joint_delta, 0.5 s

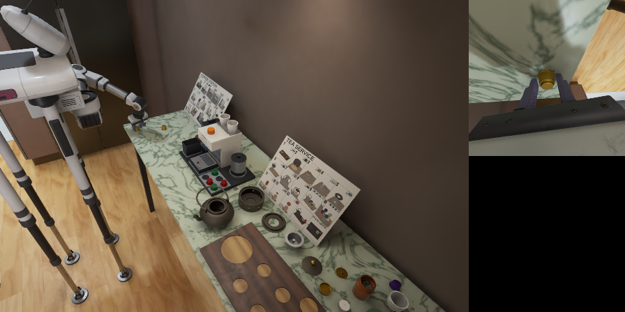R joints -90 105 108 139 105 88 26, 499 221 25, -10 40 -91, -97 -24 0, 36. Torso joints 669. Base. Camera 184 -1313 964, 46 64 -62, 83 -55 4

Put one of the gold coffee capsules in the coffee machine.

R497515469505468508504488 B500500500
